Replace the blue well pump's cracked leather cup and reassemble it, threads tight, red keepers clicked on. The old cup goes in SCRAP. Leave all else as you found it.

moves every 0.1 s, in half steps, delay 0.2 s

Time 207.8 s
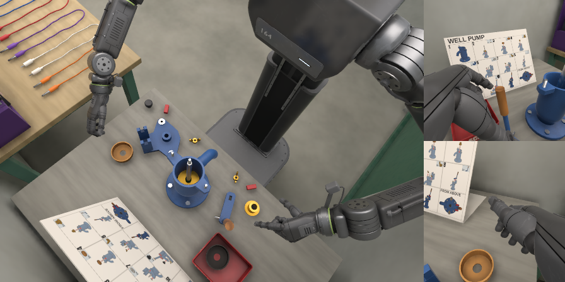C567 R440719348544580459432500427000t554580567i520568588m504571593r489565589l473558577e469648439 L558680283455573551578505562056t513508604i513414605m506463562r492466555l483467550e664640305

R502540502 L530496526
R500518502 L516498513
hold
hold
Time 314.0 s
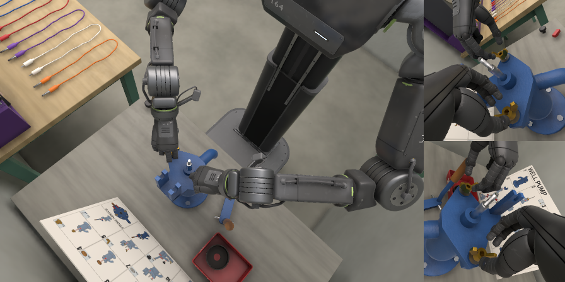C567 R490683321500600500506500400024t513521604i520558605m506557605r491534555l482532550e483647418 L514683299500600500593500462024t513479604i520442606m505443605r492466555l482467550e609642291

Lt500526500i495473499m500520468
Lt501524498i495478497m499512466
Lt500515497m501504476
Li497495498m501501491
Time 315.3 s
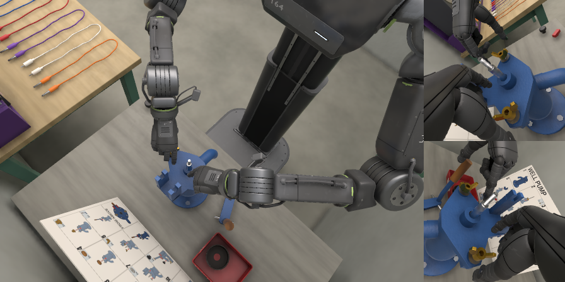C567 R490683321500600500506500400052t512497605i516585606m505538575r491534555l482532550e483647418 L514683299500600500593500462060t513510603i513411604m506464563r492466555l482467550e609642291

Rm500499495
hold
hold
R502500502496496499500t500504501i500499500 L502500500502500502500t500499500i500501500
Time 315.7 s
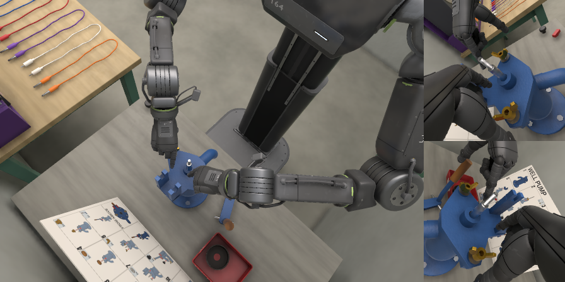C567 R490683321500600500506500400058t512490603i513586605m505537563r491534555l482532550e483647418 L514683299500600500593500462060t513510603i513411604m506464563r492466555l482467550e609642291

R500500502492492499500t500512501i500494500 L504500501503502507500t500494501i500506501
R497504506487486495500t500516501i500489500 L506502499506502513500t500489501i500512501
R495506507481478494500t500514500 L508504499509502518500t500485501i500512500
R494508509475474493500t500505500i500492499 L509508498510500522500t500487500
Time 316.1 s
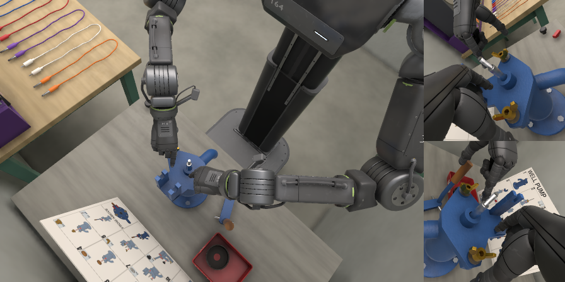C567 R490683321501600497509497401045t513500604i513578606m505537563r491534555l482532550e482646420 L514683298497600501592504461051t513505604i513419606m506464563r492466555l482467550e610642291

R492508509473472493500t500504500 L509508496512500525500t500498500i500498500
R490508508471470493500t500507500i500495500m500500499 L509510496511500527500t500492500i500506500m500500499r500500499
R490508508471470493500t500502500i500499500 L509510496511502528500t500498500i500503500m500499500r500501500
R491508506471470493500 L509510498511502528500t500496500i500503500r500501500
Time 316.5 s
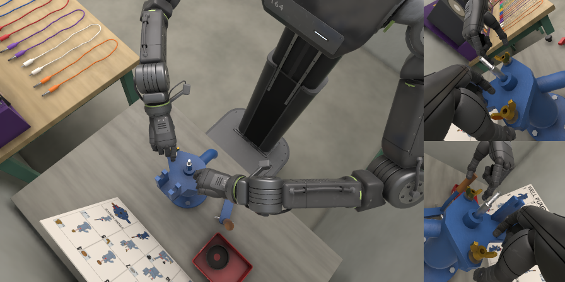C567 R489685322506598483524482405033t513508604i513570605m505537563r491534555l482532550e480644425 L515685298484598508591518462038t513495605i513425606m506464562r492466555l482467550e616643293

R489510506473472493500 L511512498511502527500t500492500i500506500m500500498r500500499l500500499
R491516506477476494500m500500501 L509516498508500522500t500499500i500502500m499500500r500499500l500501500
R493524505483482495500 L507524497505500515500t500496500i500507500m500500499r500499499l500500499
R497526504488490498500 L504526499t500505500i500497500m500500501r500500501l500500501
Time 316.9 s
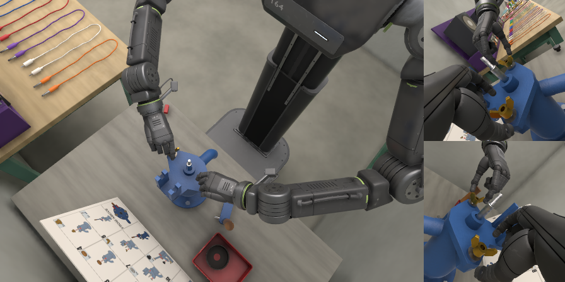C567 R487687322514594470538467414032t512508604i513570605m505537562r491534555l482532550e477641427 L516687298470594514586533462027t513487605i513432606m505463561r492466555l482467549e620644296

R497524504494496499500 L506524503501500504500
R484516509 L516516515
R470508519 L526506523
R467502535 L541502522
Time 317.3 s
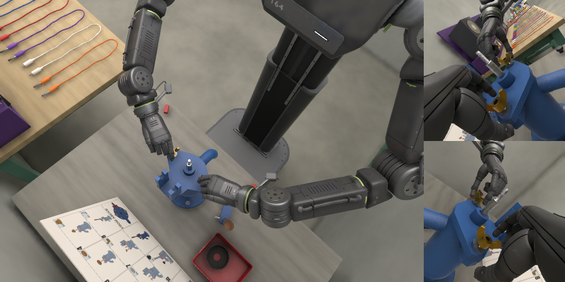C567 R486691323517593466541462417032t512508604i513570605m505537563r491534555l482532550e479643427 L517691298466593515585537463032t513492605i513430606m505463562r492466556l482467550e621646298

R477500547 L549500509
R500500553 L547500490
R522498549 L540498473
R541500534 L524500460
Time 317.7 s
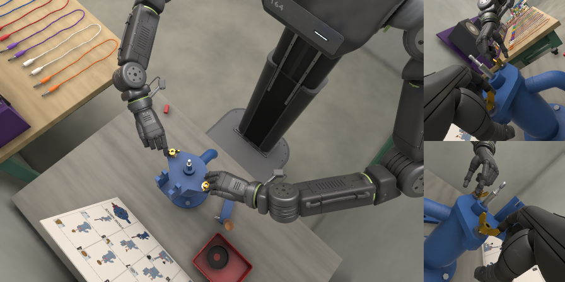C567 R482691329517593466541462417034t512508604i513573605m505537563r491534555l482532550e479641432 L523691300466593515585537463034t513492605i512427606m505463562r492466556l482467550e628644299

R552500514i500496501 L507500452i500504500
R553500489i501497501 L484498454
R545498468 L468500464i499505500
R521498451 L457500482i498503499
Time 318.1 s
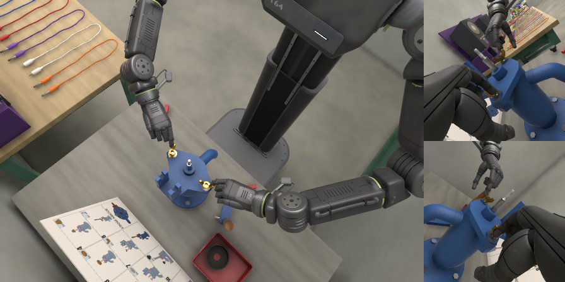C567 R489691333517593466541462417032t512508604i512568605m505537563r491534555l482532550e480641436 L525691293466593515585537462033t513492605i514429606m505463562r492466556l482467550e628643297

R498500447i501503500 L451500501
R473500456 L457500523
R458498472i500506500 L470498539i499496500
R448498496i499507499m500500501 L491500549i499495500
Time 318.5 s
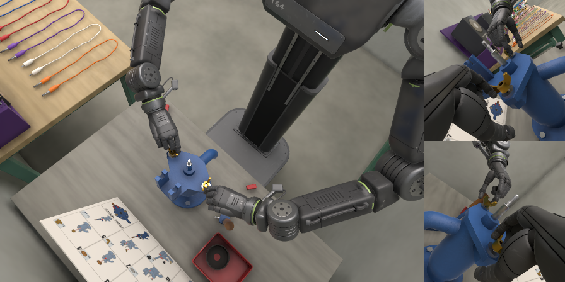C567 R490691325517593467542463417030t512508604i514566606m505537562r491534555l482532550e480643429 L518691292466593515585537463031t513492605i512435605m505463562r492466556l482467550e621645297

R450498519 L509500552i500494500
R466500542i498502499 L529500544i501495500
R488500555i498499500 L543498530i501496501
R515498554i498497500 L551500509i502499501
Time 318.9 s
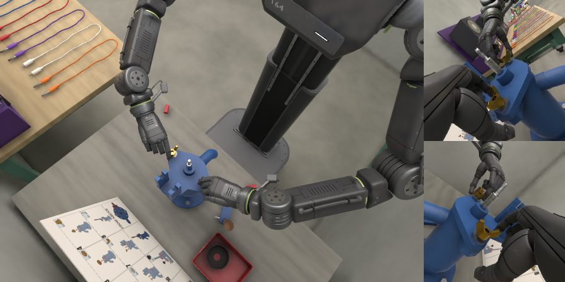C567 R483691325517593467542463417035t512508604i514575605m505537563r491534555l482532550e479642429 L518691298466593515585537463034t513492605i511428605m505463562r492466556l482467550e623646298

R537498543i499495501 L549500489
R549500521i500494501 L536500468i502504501
R553500498i502494501 L522500455i501505500
R547500474i502495500 L501498451i501506500
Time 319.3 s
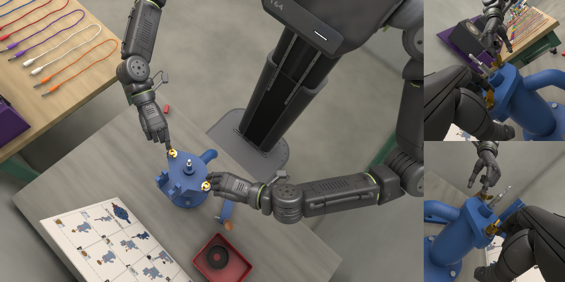C567 R486691333516593466541462417034t513508604i510573605m505537563r491534555l482532550e480641436 L525691298466593515585537463036t513492605i513424605m505463562r492466556l482467550e629644299

R535500456i502498500 L482498454i500507500
R508498447i502501500 L463500467i499506500
R485500450i501504500 L454500483i499504500
R462498464i500506500 L452500507i499501500
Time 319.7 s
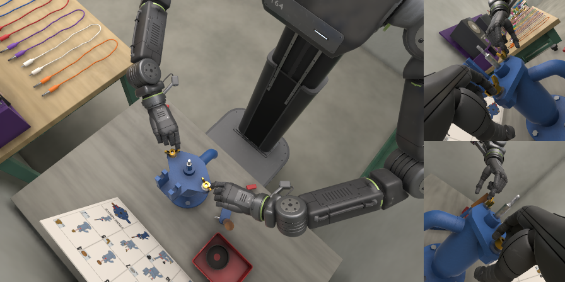C567 R491691328517593466541462417030t512508604i513565605m505537563r491534555l482532550e481643432 L524691291466593515585537462032t513493605i515432606m505463562r492466556l482467550e625644297

R450500487i499507500 L458500527i498498500
R449500513i499506500 L474500544i498497500
R457500535i499503500 L491500551i498495500
R478498551i499500500e491482539 L513498553i499494500
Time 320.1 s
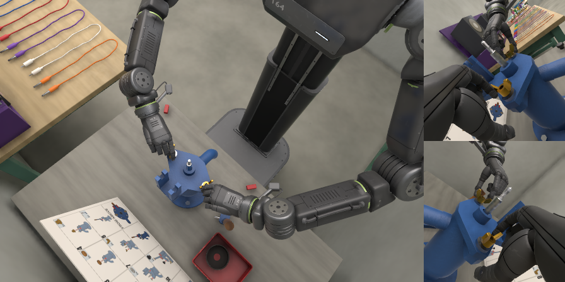C567 R485692323517593467542463417034t512508604i514573605m505537563r491534555l482532550e480644427 L517692293466593515585537463030t513492605i513435605m505463562r492466556l482467550e620646297

R500498555i499498500 L528498546i500494500
R508498542i499496500 L529498532i501495500
R509498526i500495500 L521500518
Ri500494501 Li501500500
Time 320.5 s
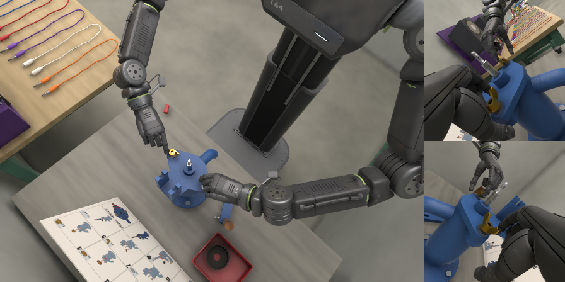C567 R482692331517593466541463417035t512508604i512575605m505537563r491534555l482532550e479641434 L519691300466593515585537463034t513492605i511427605m505463562r492466556l482467550e624646299

Ri501495501 Li501502500
Ri501495501 Li501503500
Li501504500
R513500505i501498500 L513498498i501505500
